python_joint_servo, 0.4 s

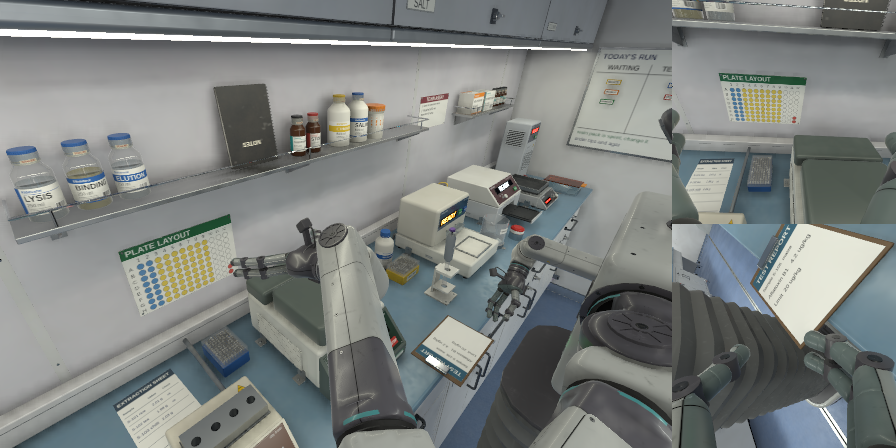R joints -32 35 12 133 87 -87 69, 261 -229 76, -6 79 -61, 61 -46 -65, 51, tips 0 -42 146, 12 27 147, -12 27 147. L joints 80 88 -69 127 -146 44 -26, 578 360 442, 98 0 -21, 0 -100 0, 126, tips 0 97 130, 12 -95 133, -12 -96 133. Torso joints 392. Camera 80 691 811, 62 -63 -47, -71 -70 1
right.servo_j([-0.553, 0.608, 0.206, 2.314, 1.516, -1.515, 1.197])
right.gripper.move(0.051)
right.move_thumb(0.000, -0.042, 0.146)
right.move_index(0.012, 0.027, 0.147)
right.move_middle(-0.012, 0.027, 0.147)
left.servo_j([1.398, 1.543, -1.200, 2.220, -2.554, 0.768, -0.457])
left.gripper.move(0.126)
left.move_thumb(0.000, 0.097, 0.130)
left.move_index(0.012, -0.095, 0.133)
left.move_middle(-0.012, -0.096, 0.133)
torso.move(0.392)

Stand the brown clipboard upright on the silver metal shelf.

right.servo_j([-0.633, 0.495, 0.315, 2.202, 1.689, -1.491, 1.180])
right.gripper.move(0.024)
right.move_thumb(0.000, -0.022, 0.146)
right.move_index(0.012, 0.017, 0.147)
right.move_middle(-0.012, 0.018, 0.147)
left.servo_j([1.398, 1.543, -1.200, 2.221, -2.555, 0.768, -0.457])
left.move_thumb(0.000, 0.098, 0.129)
left.move_index(0.012, -0.097, 0.132)
left.move_middle(-0.012, -0.097, 0.132)
